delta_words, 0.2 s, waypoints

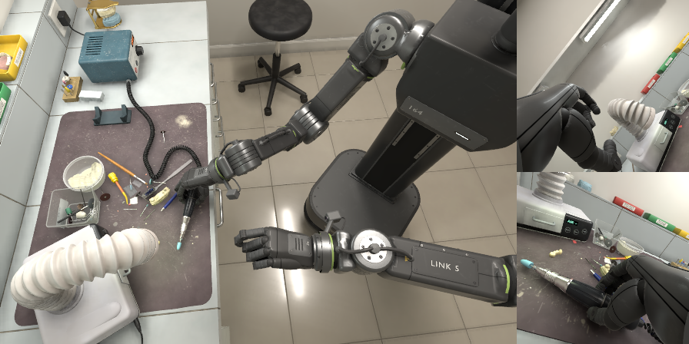R -169 730 276, -27 91 -31, -96 -24 11, 22, tips 13 23 104, 18 57 105, 3 57 105, -11 56 102, -23 57 92. L -15 526 105, -77 63 -10, 64 75 -17, 25, tips 13 -13 91, 13 -66 91, 5 -36 63, -9 -34 55, -18 -33 50. Camera 753, 1 90 44, 100 -1 0

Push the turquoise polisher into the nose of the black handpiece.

R down 3 close 15t501524491i499488497m500496499r501496499l500500500 L right 1 up 1 tipaway 0 close 1t500500500i500500500m500500500r500500499l501500499
